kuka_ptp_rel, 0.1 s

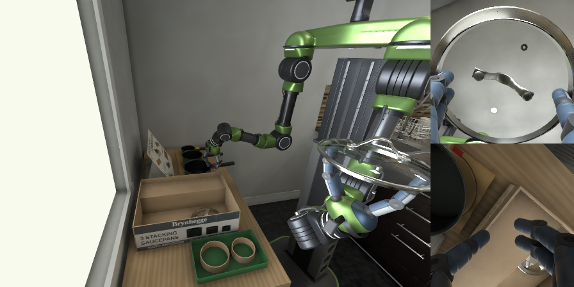R joints 13 -4 112 -29 -80 -134, 457 -360 191, 1 1 -100, -48 88 1, 29, tips 0 -24 145, 12 23 146, -12 22 146. L joints 10 11 87 -140 -84 85, 514 370 590, 0 0 100, -17 99 0, 122, tips 0 72 147, 12 -67 149, -12 -68 149. Torso joints 782. Base. Camera 923 515 768, -44 -80 -40, -88 47 3

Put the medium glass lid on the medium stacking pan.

R: PTP_REL {A1 -3.00, A2 1.31, A3 -2.61, A4 0.48, A5 1.42, A6 -0.59}
R: GRIP(29.9)
L: GRIP(126.1)
